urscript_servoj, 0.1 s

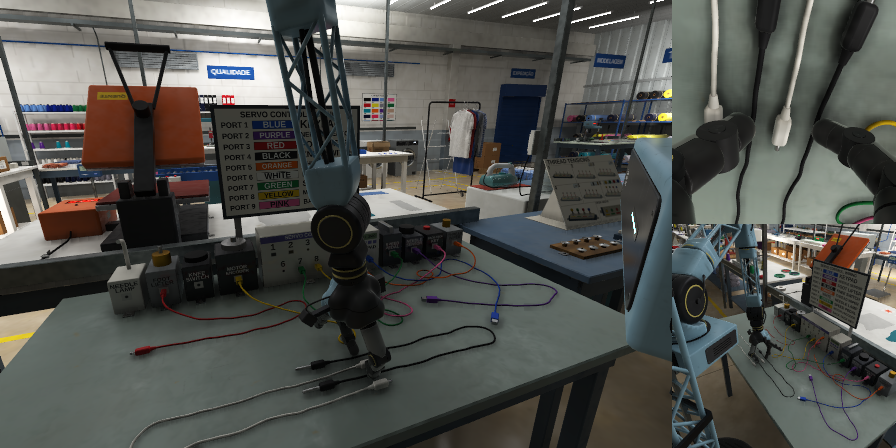R joints -13 58 -10 128 -15 -2 45, 488 -12 27, -5 -14 -99, 93 -38 0, 43, tips 0 -34 176, 30 125 157, 0 32 178, -30 125 157. Torso joints 715. Camera 196 412 451, 61 -73 -30, -77 -64 -1
servoj([-0.2244, 1.0210, -0.1679, 2.2301, -0.2675, -0.0320, 0.7850])
rq_move(183)
set_thumb([0.000, -0.034, 0.176])
set_index([0.030, 0.125, 0.157])
set_middle([0.000, 0.032, 0.178])
set_ring([-0.030, 0.125, 0.157])
set_torso([0.715])

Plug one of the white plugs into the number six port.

servoj([-0.2250, 1.0283, -0.1685, 2.2271, -0.2663, -0.0355, 0.7851])
rq_move(181)
set_index([0.030, 0.124, 0.157])
